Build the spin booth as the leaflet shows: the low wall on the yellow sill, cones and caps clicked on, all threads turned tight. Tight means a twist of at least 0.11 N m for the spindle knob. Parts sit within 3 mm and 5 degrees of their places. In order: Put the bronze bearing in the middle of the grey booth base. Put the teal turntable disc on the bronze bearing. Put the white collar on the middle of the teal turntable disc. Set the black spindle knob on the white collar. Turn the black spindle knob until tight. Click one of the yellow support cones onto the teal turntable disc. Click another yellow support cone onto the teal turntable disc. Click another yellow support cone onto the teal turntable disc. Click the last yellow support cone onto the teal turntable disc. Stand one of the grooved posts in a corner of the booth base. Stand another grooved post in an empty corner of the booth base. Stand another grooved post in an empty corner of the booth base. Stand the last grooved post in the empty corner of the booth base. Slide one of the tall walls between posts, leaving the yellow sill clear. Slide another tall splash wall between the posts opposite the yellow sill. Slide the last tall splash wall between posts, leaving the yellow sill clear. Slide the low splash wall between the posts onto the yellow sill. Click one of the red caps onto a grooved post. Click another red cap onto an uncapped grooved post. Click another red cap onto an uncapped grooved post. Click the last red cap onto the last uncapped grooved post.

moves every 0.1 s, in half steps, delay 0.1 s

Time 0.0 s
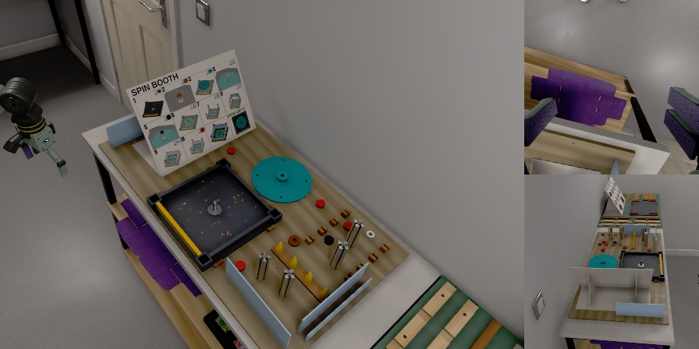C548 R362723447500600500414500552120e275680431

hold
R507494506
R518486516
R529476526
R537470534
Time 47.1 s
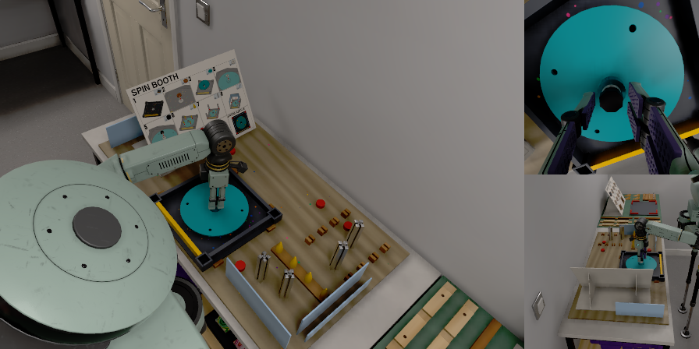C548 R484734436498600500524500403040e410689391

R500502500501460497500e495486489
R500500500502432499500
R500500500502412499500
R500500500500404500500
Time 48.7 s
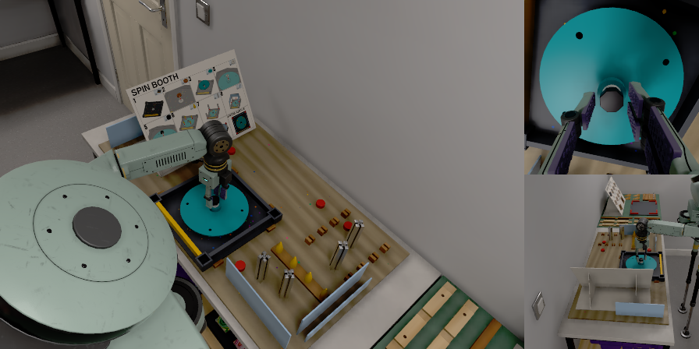C548 R484734436500600500552500585040e409678386

R500500500
R500500500500500500478
hold
R500500500
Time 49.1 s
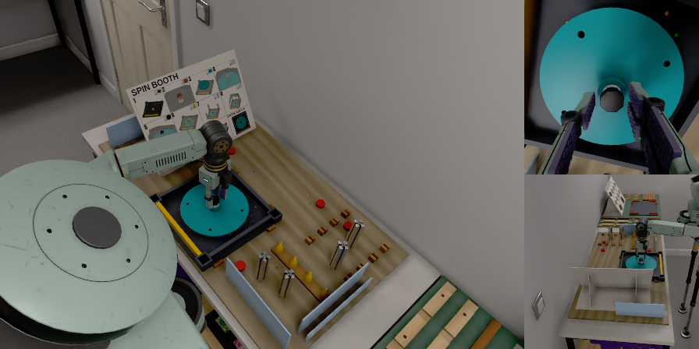C548 R484734436500600500552500586039e409678386

hold
hold
hold
hold
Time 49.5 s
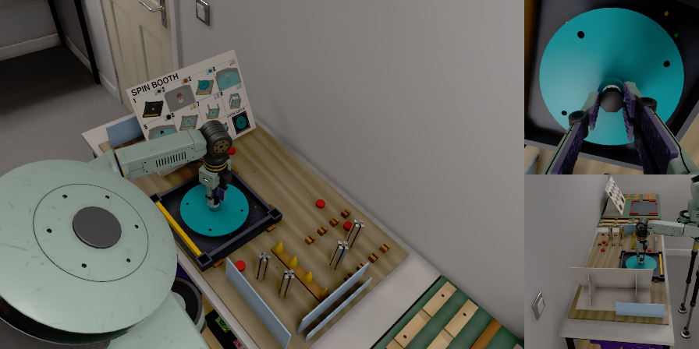C548 R484734437500600500552500586028e409678386

hold
R500500500500516500500
R500500500500544500500
R500500500500574500500
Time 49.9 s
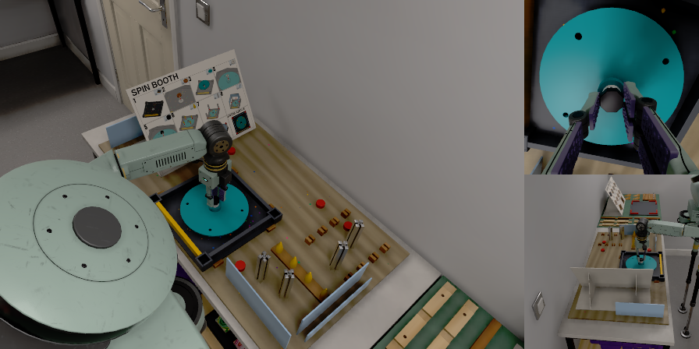C548 R484734436500600500559500581027e409679386

R500500500500596500500
R500500500500606500500e497542517
R500500500500612500500
R500500500500612500500
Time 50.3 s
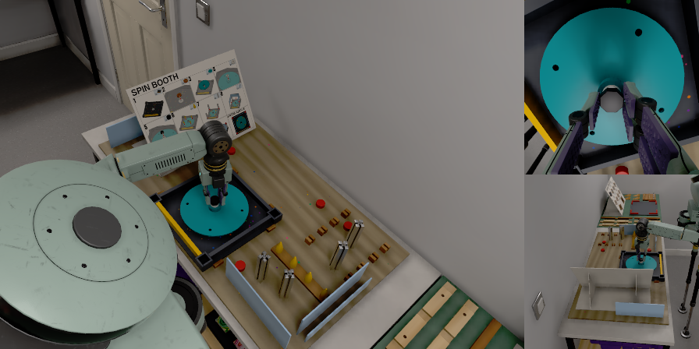C548 R484734436500600500597500522027e408686388

R502500499500610500500e502508505
R502500499498610501500
R502500499498610501500e502494499
R502500499500612500500e501492497
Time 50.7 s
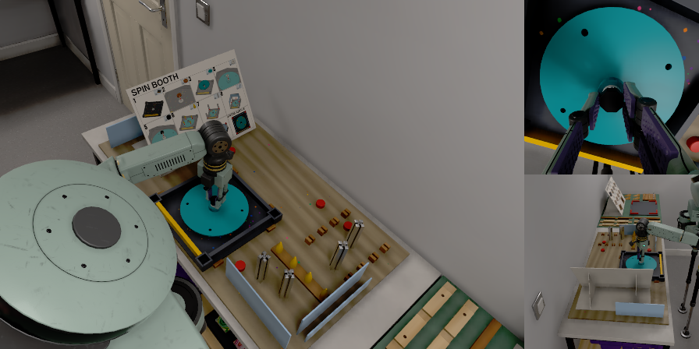C548 R484734437500600500583500444027e408690390

R502500499500612500500
R502500499500612500500e501502502
R502500499500610500500
R502500499500612500500e501492497
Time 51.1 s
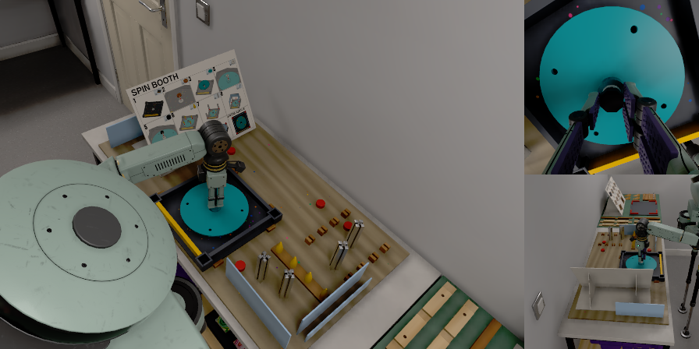C548 R484734437500600500515500401027e408690390

R502500499500610500500e501492497
R501500497500612500500e502494499
R501500497500612500500e502494499
R501500497500612500500
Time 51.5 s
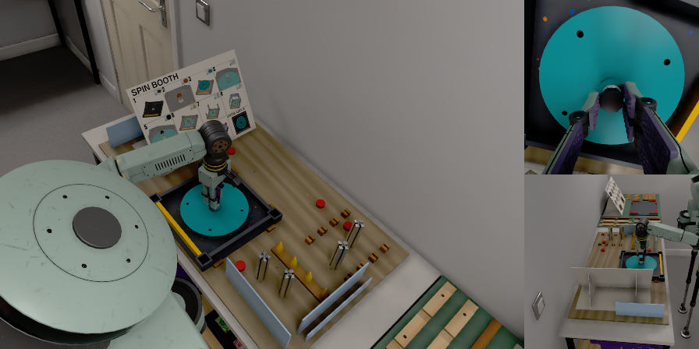C548 R484734437500600500438500422027e408690390

R501500497500610500500e501502502
R501500497500614500500e500500500
R501500497500610500500e503498501
R501500497498612501500e502494499
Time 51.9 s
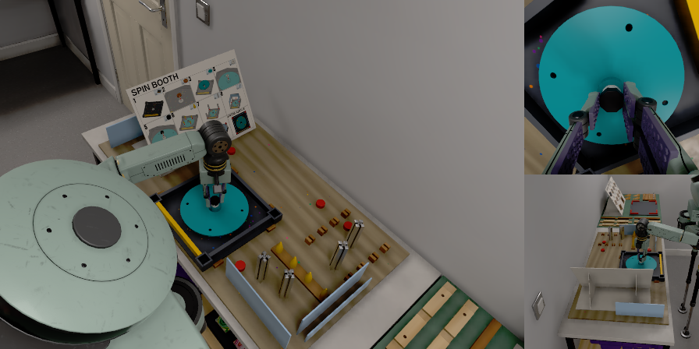C548 R484734437500600500400500491027e408690390

R501500497500612500500
R501500497500602500500
R499500498499588503500
R499500498500562500500
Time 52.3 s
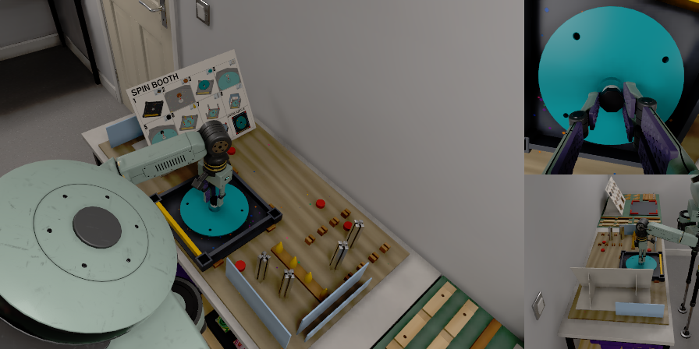C548 R484734437500600500423500564027e408692391

R499500498500528500500
hold
hold
R499500498500500500512
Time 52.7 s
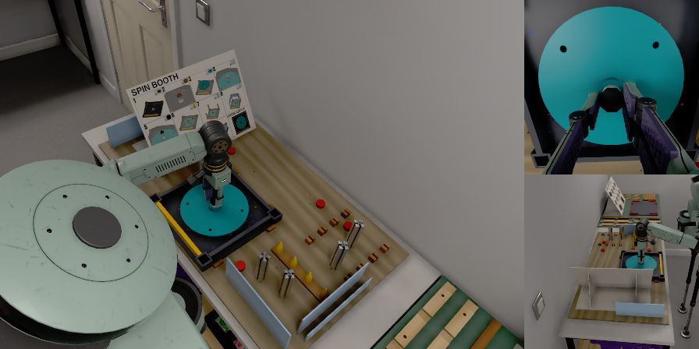C548 R484734437500600500437500578027e408695392

hold
hold
R500500500
R500500500500494500500
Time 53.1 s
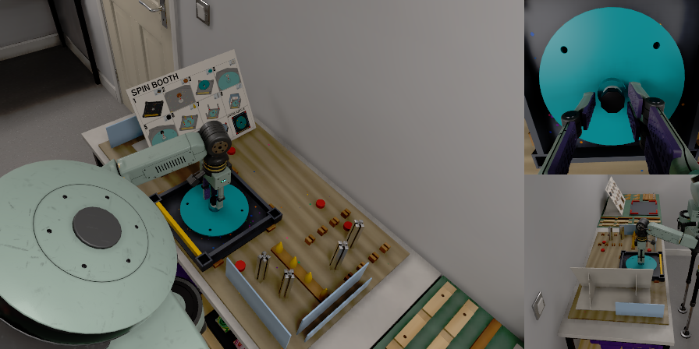C548 R484734436500600500437500578040e408695392

R500500500500472500500
R500500500500444500500
R500500500500420500500e500470489
R500500500500406500500
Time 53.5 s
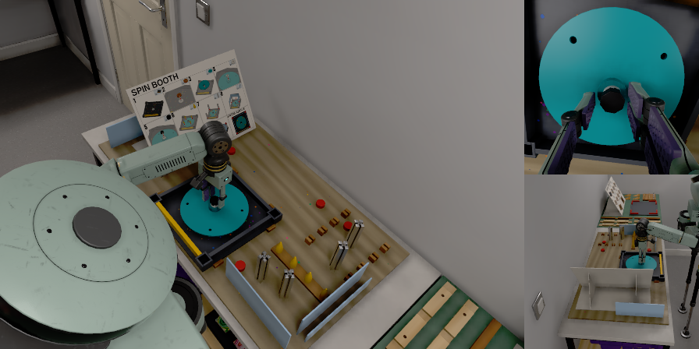C548 R484734436500600500418500557040e408693391

R498500501500398500500
R500500500500396500500
R500500500500396500500e504460485
R500498500500396500500
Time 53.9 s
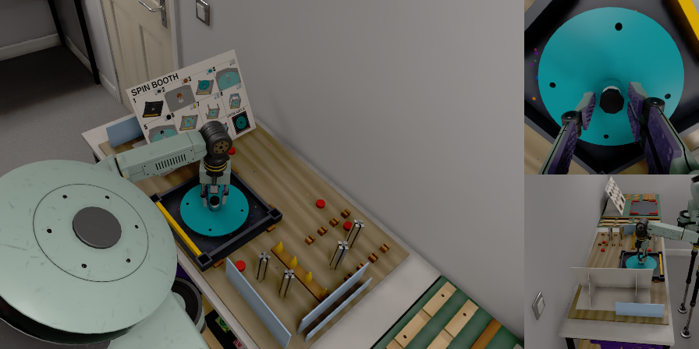C548 R484735436500600500401500486040e408686389

R500498500502396499500e500482491
R500500500502398499500e499498498
R500502500499398498500e498496496
R500500500499396498500e500502500
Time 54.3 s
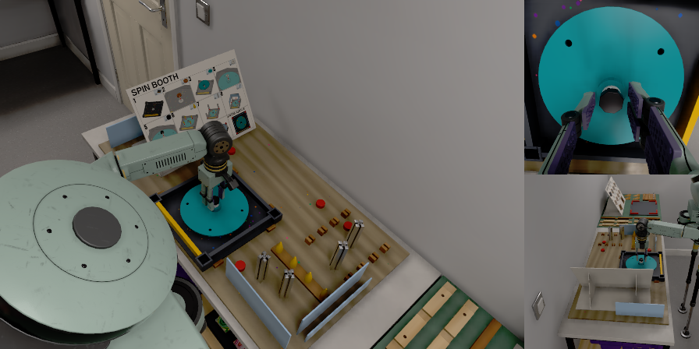C548 R484734436500600500438500422040e409681387

R500500500500396500500
R500500500500396500500e499506503
R500500500500396500500
R501500502500398500500e501502502
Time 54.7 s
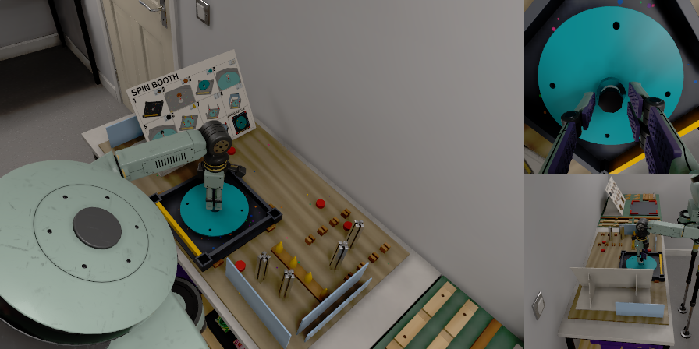C548 R484734436500600500510500401040e409681387

R500500500501396502500e501502502
R500500500502396499500e499508503
R500500500502396499500e498504501
R500500500500396500500e499496498
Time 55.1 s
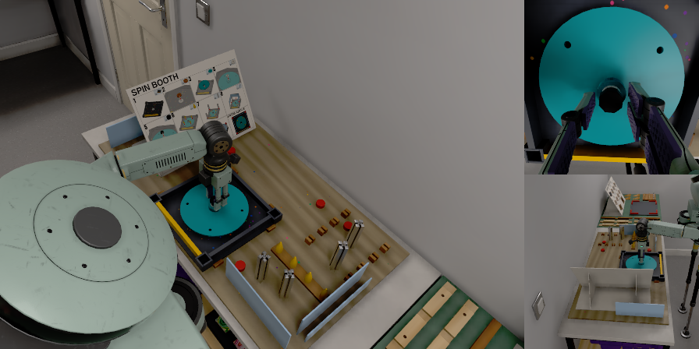C548 R484734436500600500576500436040e409681387

R500500500500396500500e501502502
R500500500500396500500
R500500500500398500500e498504501
R500498500500400500500e501502502
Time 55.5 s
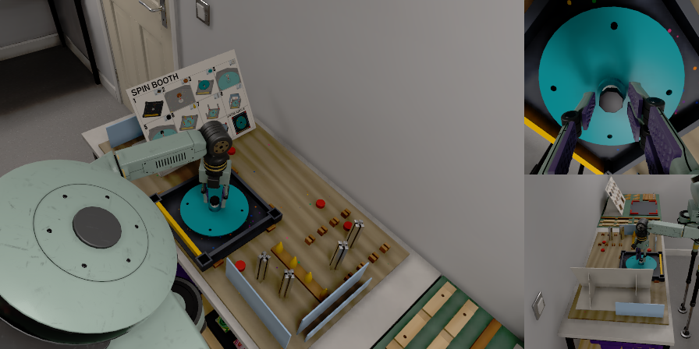C548 R484734436500600500600500506040e409680386

R500500500500410500500
R500500500500428500500e498506501
R500500500500460500500
R500500500500486500500e498514505
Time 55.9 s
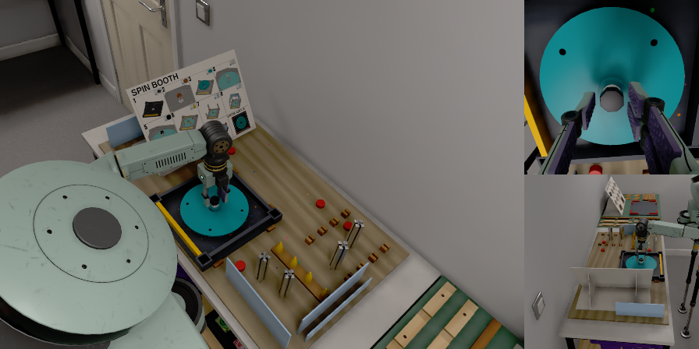C548 R484734436500600500579500561040e409681387

hold
R500500500500502500479
hold
hold
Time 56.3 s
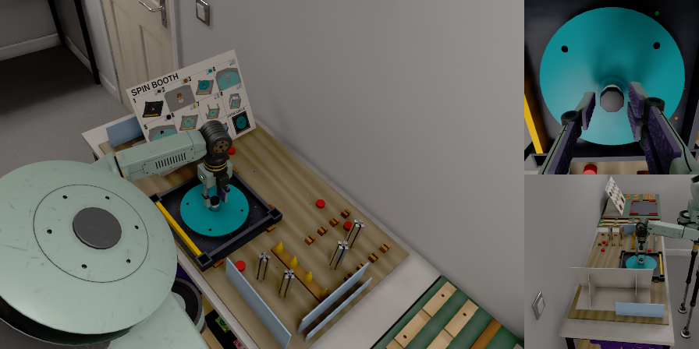C548 R484734436500600500578500563038e409683387

hold
hold
hold
R500500500500504500500
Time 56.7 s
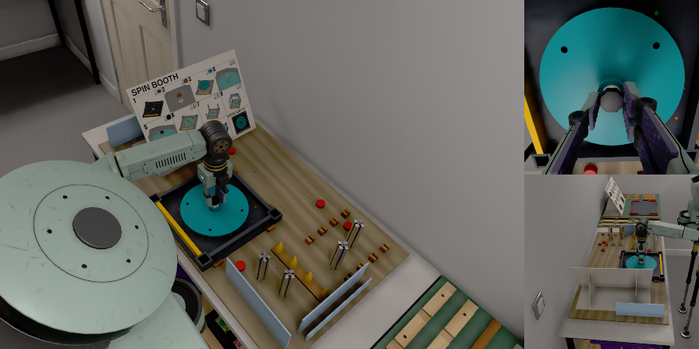C548 R484734437500600500578500563028e409683387

R500500500500526500500
R500500500500554500500
R500500500500580500500
R500500500500596500500
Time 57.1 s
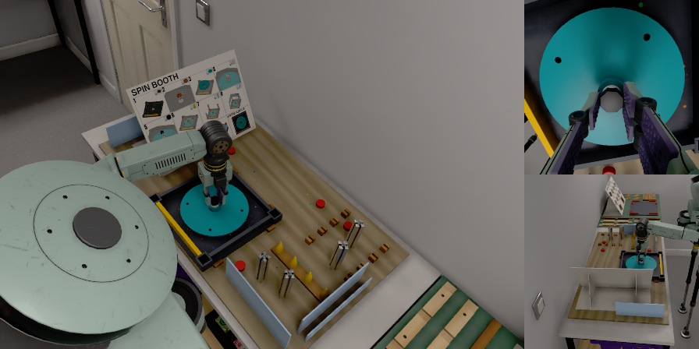C548 R484734436500600500592500539028e408684388

R502500499500600500500
R502500499500604500500e500508504
R502500499500604500500e501500502
R502500499500604500500e502506504
